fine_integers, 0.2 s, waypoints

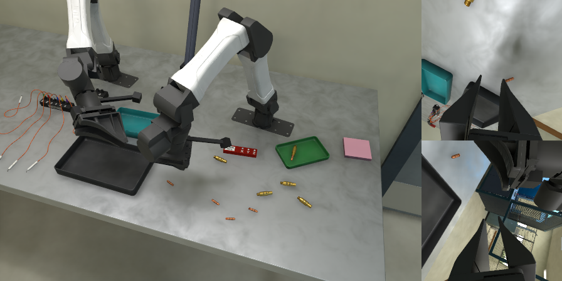R 425 33 142, 54 75 -38, -10 50 86, 22. L 364 169 60, -13 -33 -94, 91 34 -24, 34. Camera 861 480 763, -62 -29 -73, -42 91 0
42462,3347,14171,2727,22209,13166,2172,36375,16920,6011,16795,25082,-5335,3381

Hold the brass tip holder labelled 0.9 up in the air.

42458,3341,14164,2663,22205,13133,2178,35098,17862,6496,12999,28411,-3840,3326
